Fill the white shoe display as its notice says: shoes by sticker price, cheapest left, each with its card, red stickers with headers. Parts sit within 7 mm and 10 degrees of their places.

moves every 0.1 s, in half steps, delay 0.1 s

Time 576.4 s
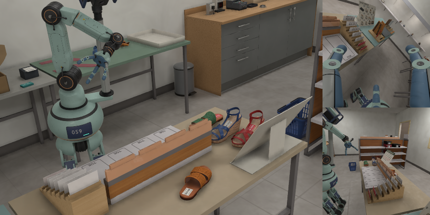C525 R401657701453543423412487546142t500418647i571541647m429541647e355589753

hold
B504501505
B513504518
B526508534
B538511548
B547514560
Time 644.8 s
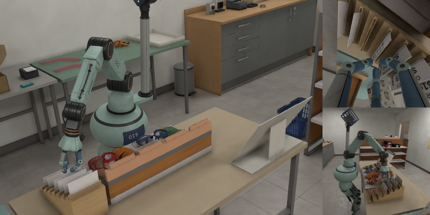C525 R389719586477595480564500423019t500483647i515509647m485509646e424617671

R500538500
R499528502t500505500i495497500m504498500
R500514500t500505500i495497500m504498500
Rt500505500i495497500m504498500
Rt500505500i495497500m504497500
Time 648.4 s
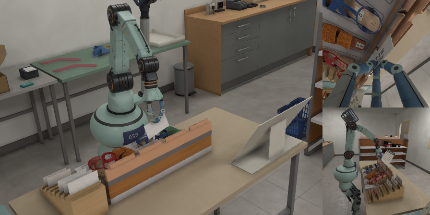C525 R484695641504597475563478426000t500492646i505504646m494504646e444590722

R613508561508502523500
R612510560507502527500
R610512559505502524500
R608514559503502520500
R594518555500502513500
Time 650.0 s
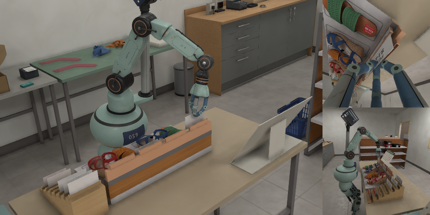C525 R529704667478596481564499423000t500492646i505504646m494504646e475602712

R498528501487500488500
R497532503476500482500
R497534503471500477500
R496528505475500478500
R497520503482500482500
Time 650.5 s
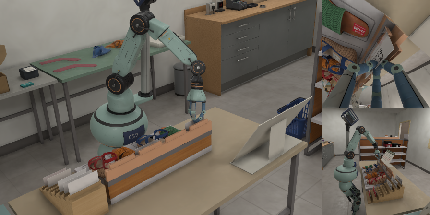C525 R528713667492593464561476425000t500492646i505504646m494505646e472600715

R499510502490500491500
hold
hold
Rm518488486
Rt500516491
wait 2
R500500500t500508496i489493493m509494494
R499500502t500501500i499500500m501500500
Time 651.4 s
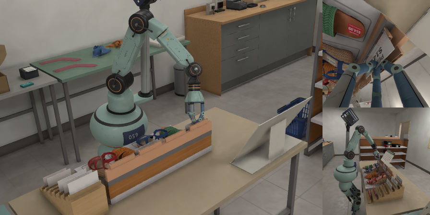C525 R528714667497591458560468427000t500492646i505504647m494505646e470599716

Rt500498500i502501500m498501500
Rt500496500i503501500m497501500
Rt500493499i507503499m494502499
Rt500492499m492502499
Rt500496500i507503500m492502500
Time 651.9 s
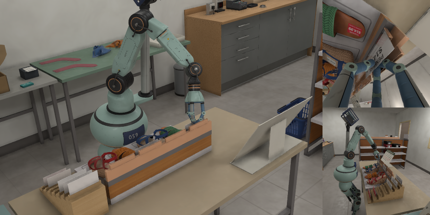C525 R528714668497591458560468427011t500485646i510506646m489508646e470599717

R500496500i507503501m494501501
R498478499
R492458498t500499500i506504501m499500500
R472456481502500501500i502502500m501500500
R449464460504500501500i499500500
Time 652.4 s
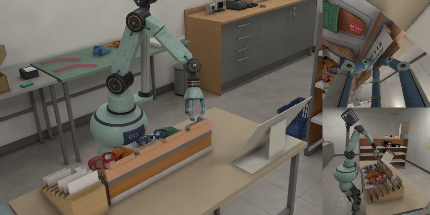C525 R525707666497591458560468427021t500483646i517510646m483509646e464596718

R426476439509498498500
R412482424512498495500
R403486419513498491500
R403490419512496487500
R403492419510496486500
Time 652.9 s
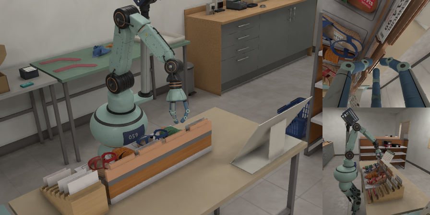C525 R505703649504594467560472425020t500482646i516509646m484509646e453593718

R401494419507496490500
R403496419502496492500
R403498419
R404498422497500503500
R402500421496500507500
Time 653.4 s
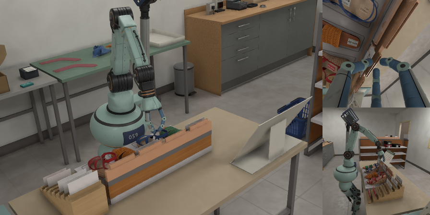C525 R478701627512595472559470425020t500482646i516509646m484509646e447593713

R406502422495500509500
R407502420495500511500
R405502420494500513500
R405502420495500515500
R405504420499500518500
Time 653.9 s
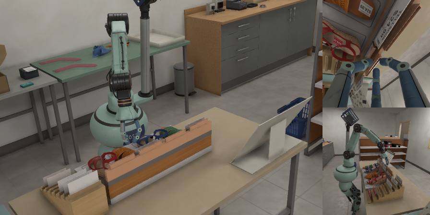C525 R451701605505595468561472426020t500482646i516509646m484509646e443597700

R407506418502502521500
R409506419505504524500
R407508418509502526500
R407510418510502522500
R409514419511502520500
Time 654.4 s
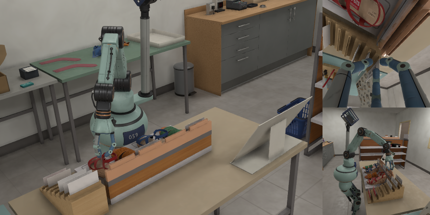C525 R422703581485596475564490424020t500482646i515509646m484509646e437611677

R417518428508502515500
R431522438505500510500
R456522460502500507500
R475522478
R492514491499500502500
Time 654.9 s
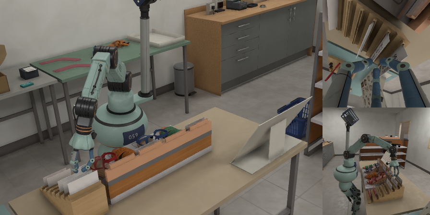C525 R406708567478595481564499423020t500482646i515509646m484509646e430625663

hold
hold
hold
hold
R501518498
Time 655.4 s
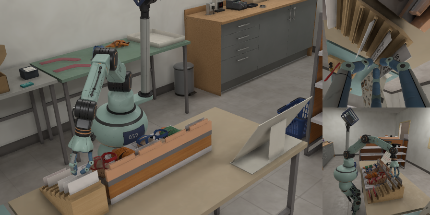C525 R405709567477595480564499423020t500482646i515509646m484509646e430627662

R501538498t500504500i496498500m504498500
R502538501
R502528501t500504500i496498500m504498500
R500514500t500504500i496497500m504497500
R500506500t500504500i496497500m504497500
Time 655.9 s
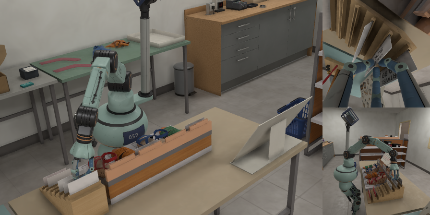C525 R405717567477595480564500423011t500487646i512507647m488507647e430629660

Rt500504500i496497500m504497500
Rt500505500i495498500m505498500
Rt500499500i495497500m505497500
Rt500502499i498499499m502499499
Rt500508496i492494494m508494494
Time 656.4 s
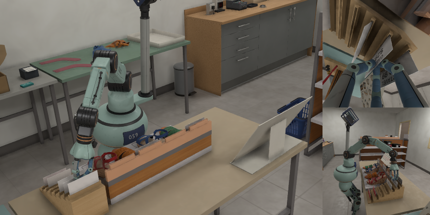C525 R405717567477595480564499423002t500489647i507504648m493504648e430629660

Rt500514492i484491488m516491488
Rt500517490i480489485m520489485
Rt500516491i481489486m519489486
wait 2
R500472500
R503448503
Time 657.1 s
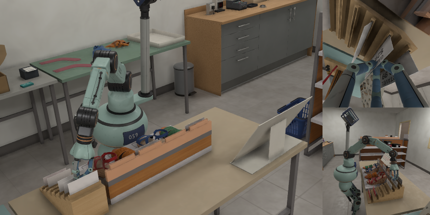C525 R405717567477595480564499423000t500492646i505503646m495504646e430629660

R518438522498496493500
R540440541495494488500
R565450561493496488500
R585464573495496488500
R597478574497500495500
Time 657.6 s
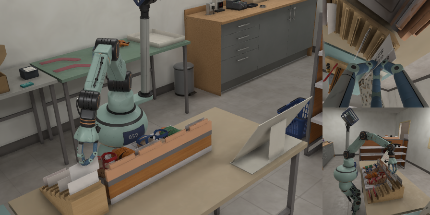C525 R414702575484596476566492425000t500492646i505503646m495504646e433616672

R600492569501502502500
R595504559506504508500
R582512547509506511500
R558516530509504511500
R533516516506502508500
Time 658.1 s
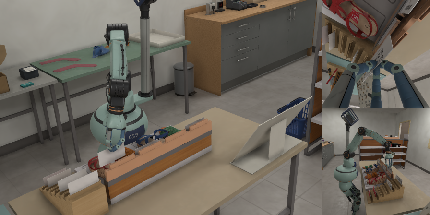C525 R439701592480595478564495424000t500492646i505503646m495504646e444605685

R513510506
hold
hold
hold
hold
R499510502497500497500
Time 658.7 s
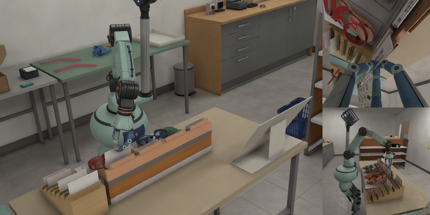C525 R443703595477595480564500423000t500492646i505503646m495504646e447606685

R499520502492502491500
R499524502489502488500
R497528503485500487500
R497532503478498481500
R497534503472500475500
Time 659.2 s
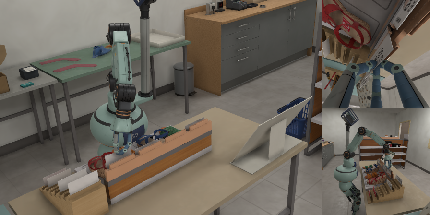C525 R443708595484595473563489423000t500492646i505503646m495504646e445605686

R497526503475500478500
R497518503481500486500
R499510502490500493500
hold
hold
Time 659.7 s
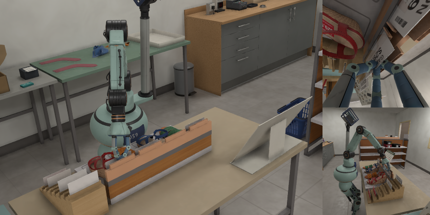C525 R443714595498589455559465427000t500492646i506503646m495505646e443602689

R501500498
hold
hold
R499500502t500511494i486491490m514491490
Rt500504498i495497497m505497497
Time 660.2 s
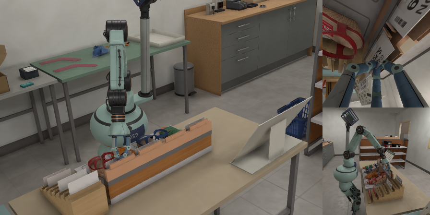C525 R443714595498589455559465427000t500492646i506503646m495505646e443602689

R498500501t500499500i501500500m499501500
Rt500497500i502501500m497501500
R500500500t500495500i504502500m496502500
Rt500493500i506503500m493502500
Rt500495500i507503500m492502500
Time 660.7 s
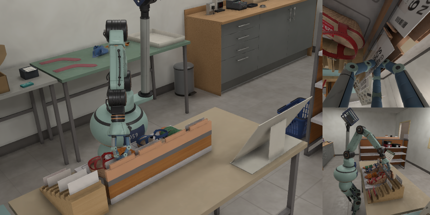C525 R443714595498589455559465428005t500488646i508505646m492507646e442602690

Ri507503500m495501500
Ri506504501
R500496500i506504501m500499500
R500476500i506504502
R495458494t500499501i506504502m499500501
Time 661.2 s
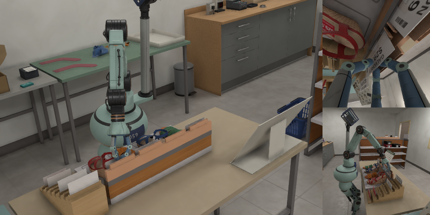C525 R443714596499589455559465428017t500483646i514507645m486509646e442602690

R478456475506500502500i501501501
R458466450511498505500i498499500m499501500
R442476422514498508500
R430482406516500511500
R426486399516500515500
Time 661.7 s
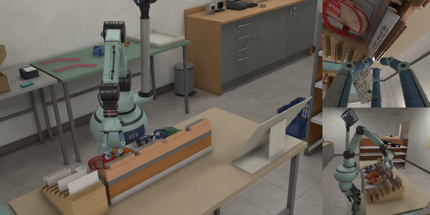C525 R435704585496592461561472426020t500482647i516509647m485509647e439605686

R427492401516500517500
R434498412515500519500
R446502428515500519500
R463506449512500516500
R479510471505500510500
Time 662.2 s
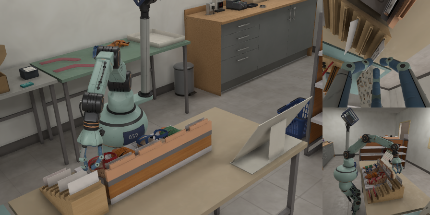C525 R416702561482596478564494423020t500482647i516509647m485509646e433628661

R491508487500500506500
hold
hold
hold
hold
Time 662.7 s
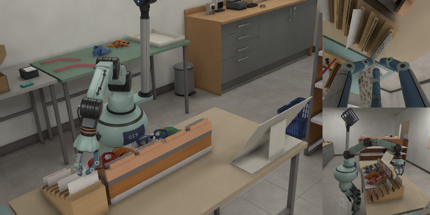C525 R413704558477595480564499423020t500482647i516509647m485509646e432635656

R501518498
R500536500t500506500i496498500m504497500
R500538500
R500530500t500506500i495498500m504497500
R500516500t500506500i495497500m505498500
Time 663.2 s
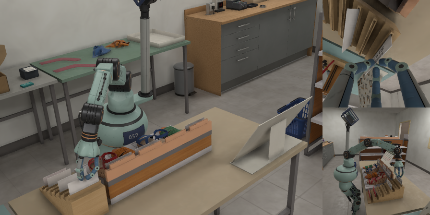C525 R413710558477595480564499423011t500488647i513507647m488507647e433637656

Rt500506500i495497500m505498500
Rt500506500i495497500m505497500
Rt500500499i500499499m505496499
Rt500504498i498498498m502498498
Rt500510494i491493494m508494494
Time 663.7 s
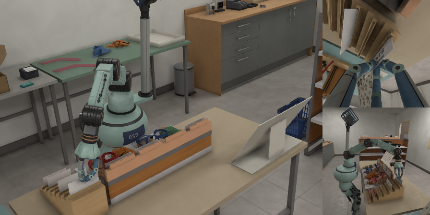C525 R413712558477595480564499423003t500491648i509506647m493505647e433637656

Rt500517492i484490490m514491490
Rt500519489i480487486m518487486
Ri482487487
hold
R500500500
Ri484487488
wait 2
R500474500
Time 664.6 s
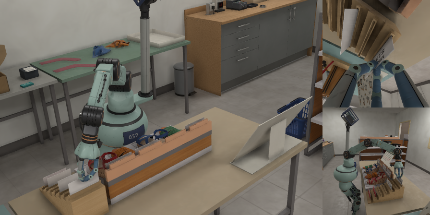C525 R413712558477595480564499423000t500494647i505505646m494505646e433637656

R503446503
R514430515
R531426530499500498500
R553432553494500492500i484486487m517486487
R574442574490498485500
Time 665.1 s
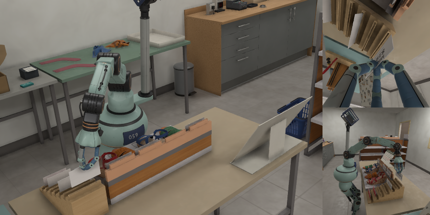C525 R416698561478595479564498423000t500494647i505505646m494505646e434629660

R583456585487496480500
R585470588486496475500
R588480589489496474500
R587486586492496477500
R589490587499496483500i485485488m516486487
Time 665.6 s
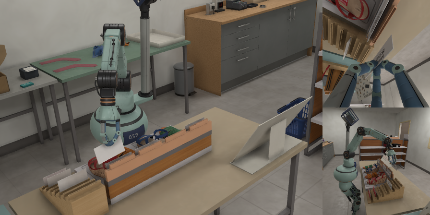C525 R441687585498594466564475427000t500494647i506505646m494505646e441601692

R590492589504496487500
R591496587505498491500
R592498585506500493500
R593500586510500501500
R592504585512500510500
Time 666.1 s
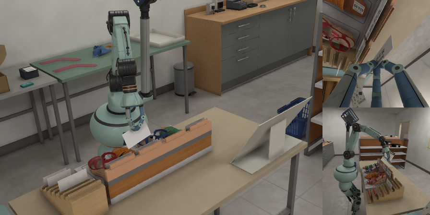C525 R464685607507594467562470428000t500493647i506505646m494505646e445594707

R595510587513502519500
R595516587515504527500
R592526584514504531500
R589536579510504530500t500519489i486485488m515485488
R573550563506502521500
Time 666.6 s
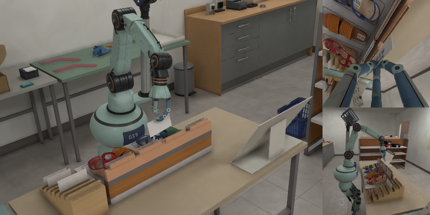C525 R491690634484596479564493424000t500493647i506505646m494505646e455595711

R553560547503502511500
R529552527
R509536511
R501518502
hold
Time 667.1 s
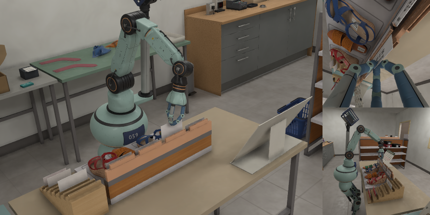C525 R500702643476595480563500423000t500493647i506504646m494504646e462598708

hold
hold
hold
R501510498504500501500
R501520498505502504500
R501526498499502498500t500520488i487485489m514485488
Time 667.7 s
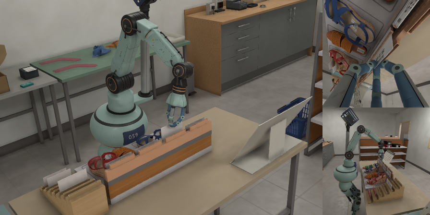C525 R500704643476595482563502423000t500493647i506504646m494504646e463599707

R499528502488500490500
R497530503478500481500
R497532503472500475500
R497526503475500478500
R499520504482500484500
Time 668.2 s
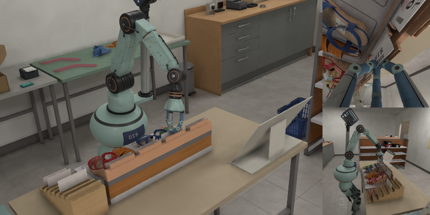C525 R500712643488594467561481423000t500493647i506504646m494505646e461597709

R499512502490500491500
hold
hold
R502500499498500499500
hold
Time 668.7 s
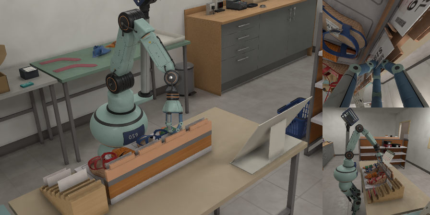C525 R500714643493592461560473425000t500493647i506504646m494505646e459596711

hold
R500500500t500515491i489490492m510487491
Rt500505498i497496498m503495498
R498500499t500499500i501500500m499500500
Rt500497500i503501500m497502500
R500500500t500496499i504502499m496502499
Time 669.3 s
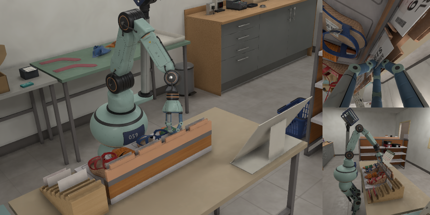C525 R500714643494592461560472425002t500491648i507505647m493506647e459596711

Rt500492499i508504500m492503500
Rt500492498i509505500m493502500
Rt500496499i510505501m496501500
Rt500500501i510506502m499500500
R501498498t500502501i509506503
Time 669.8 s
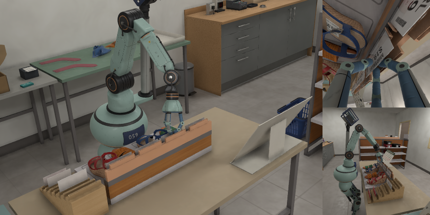C525 R500714644494592461560472425016t500482646i512506644m486509646e459596711

R500480500i509506503
R494460498t500499499i508506503m499500500
R473460492501500502500
R446472484503500503500t500499500i497499501
R418484474507500498500i494496499
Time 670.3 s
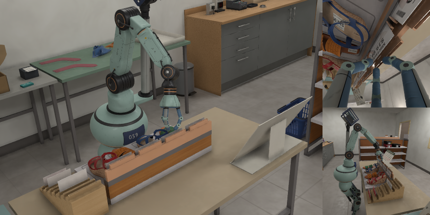C525 R494706642493592462560473425024t500483646i521513648m485509646e453593715

R395494467510498495500
R389500465511498493500
R391504466509498490500i498499500
R393508468507496492500
R391510468504496493500
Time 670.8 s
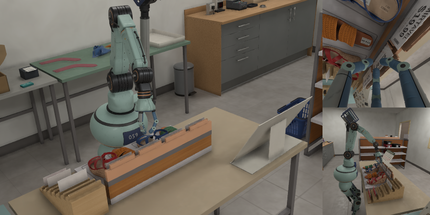C525 R468706634501595469560475424019t500483647i516509647m485509646e445592717

R387512465
R387514465499498502500
R387514465498498508500
R387516467499500512500
R385518466499500512500
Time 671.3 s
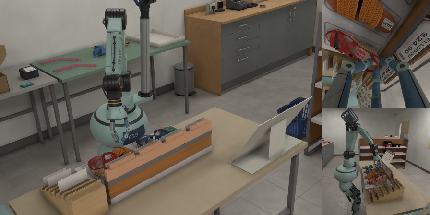C525 R433710623501595470561475425019t500483647i515509647m485509646e439593708

R387518465499500512500
R385520464499500516500
R387522465503502520500
R390524463507502519500
R388528463509502519500
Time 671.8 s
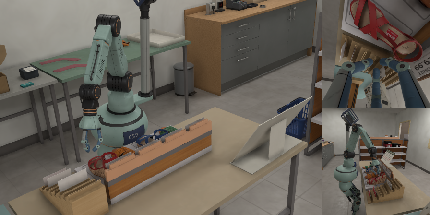C525 R405714615490595471563483424019t500483647i515509647m485509646e433598697

R390534463509500519500
R394540464509500517500
R411544470507502512500
R432546476506500508500
R458542486
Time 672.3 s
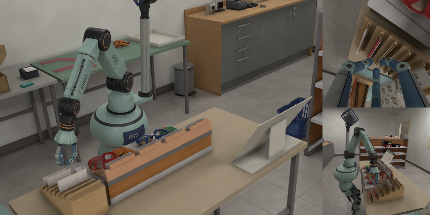C525 R377725606478595479563497423019t500483647i515509647m485509646e420609681

R483532493
R497516497
R501504498499500502500
hold
hold
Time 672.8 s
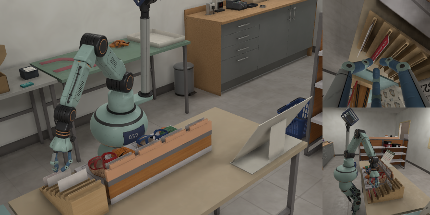C525 R373730605477595480564499423019t500483647i515509647m485509646e417614676

hold
R499520502
R499538502t500505500i495497500m503498501
R500540500
R500528500t500505500i495497500m504498500
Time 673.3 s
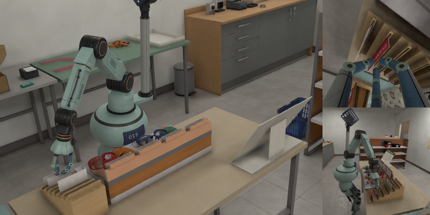C525 R373735605477595480564499423015t500485647i513508647m486508647e416615674

R500514500t500505500i495497500m505497500
Rt500505500i495497500m505497500
Rt500505500i495497500m505497500
Rt500500499i499499499m506497499
Rt500505497i494496496m505496496
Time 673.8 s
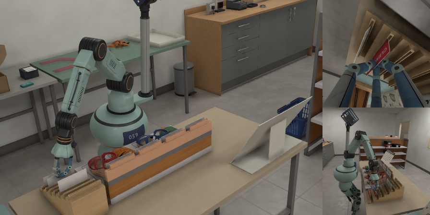C525 R373738605477595480564499423003t500491648i507505648m492505648e415617672

Rt500511494i487491491m511492492
R500496500t500517491i480488486m517489487
R500476500t500517490i480488485m518489486
R502450499i481488486m519489486
R515424498498500499500t500516491
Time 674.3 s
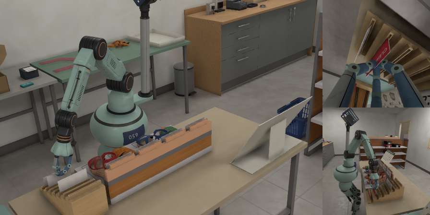C525 R373734605477595480564499423000t500492646i505504646m494504646e416616673

R531410495495500496500
R555410489491498489500
R577418485486496483500
R595430482484496483500
R602438478487496481500
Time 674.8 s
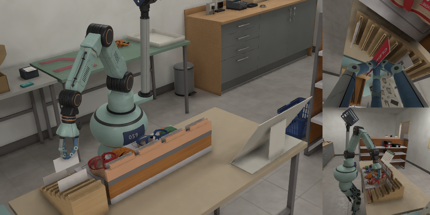C525 R387712602485595471564487424000t500492646i505504646m494504646e423605685

R609448478492496485500
R611456477497498491500
R614462475503500497500
R618466474509502505500
R618468474514502515500
